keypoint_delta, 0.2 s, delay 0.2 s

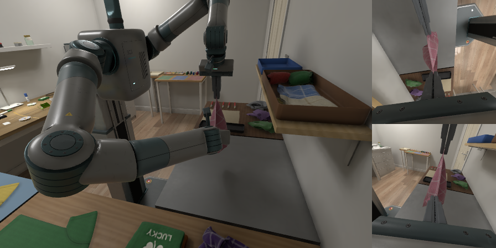R 94 390 655, 17 44 88, 98 -1 -19, 1. L 125 260 767, 10 92 37, -96 -1 28, 2. Camera 1377, -2 46 89, 100 5 0

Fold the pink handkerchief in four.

R497533520517470510525470504 L497499484506482534515482532
